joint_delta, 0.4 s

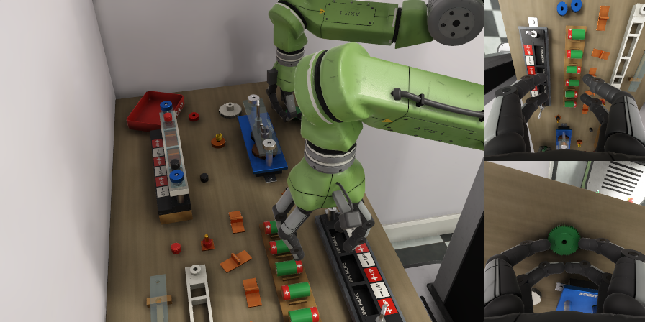R joints 26 -20 22 89 145 110 14, 339 -322 4, 0 0 -100, -25 97 0, 38, tips 18 -26 131, 18 27 130, -18 8 125, -18 -7 125. L joints -5 -26 57 78 126 140 -49, 419 167 151, 0 0 -100, 100 1 0, 56, tips 18 36 147, 18 -36 147, -18 -36 147, -18 36 147. Torso joints 829. Base. Camera 587 585 683, -11 -74 -66, -98 17 -3

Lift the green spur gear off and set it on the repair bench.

R500499500501500499500485t501514495i501479492m500500500r500501500 L500499503499498503498501t500501500i500499500m500499500r500501500 B500500500
